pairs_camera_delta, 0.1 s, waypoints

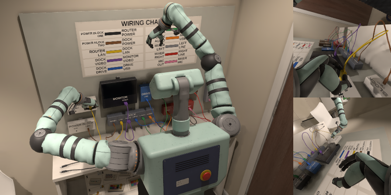R 50 -274 1126, 12 49 87, -98 18 4, 31, tips 13 17 105, 17 61 105, 4 61 105. L -318 63 1228, -18 46 87, -95 15 -28, 4, tips 16 -28 90, 15 -50 92, 5 -38 53. Base. Camera 921, 1 -88 -48

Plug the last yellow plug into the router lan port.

R: position x=+0 y=+0 z=+1 rotation rx=-0.3 ry=-0.5 rz=-0.1 grip=+1 thumb thumb_x=+0 thumb_y=-1 thumb_z=-1 index index_x=+0 index_y=+0 index_z=+0 | L: position x=+1 y=-1 z=+0 rotation rx=+0.1 ry=+0.0 rz=+0.0 grip=-4 thumb thumb_x=+1 thumb_y=-20 thumb_z=-13 index index_x=+5 index_y=+19 index_z=-14 middle middle_x=+0 middle_y=+0 middle_z=+0 | base forward=+0 left=+0 turn_left=+0.0
